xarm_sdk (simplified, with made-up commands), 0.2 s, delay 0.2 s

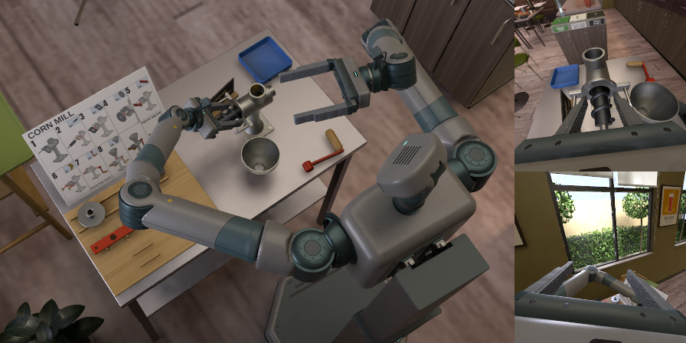R 375 129 680, 28 96 -9, 92 -29 -27, 128. L 649 132 174, 7 -77 -63, -100 -9 0, 62. Camera -208 607 1920, 34 -23 -91, -50 -87 4
right.set_servo_cartesian([375.3, 129.0, 680.4, -108.0, -73.5, 1.2])
right.set_gripper_position(850)
left.set_servo_cartesian([649.0, 132.2, 173.6, -179.8, -50.9, -85.0])
left.set_gripper_position(410)

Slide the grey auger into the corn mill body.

right.set_servo_cartesian([374.0, 130.6, 680.8, -107.9, -73.6, 1.1])
left.set_servo_cartesian([642.7, 183.7, 169.2, -179.8, -50.9, -84.9])
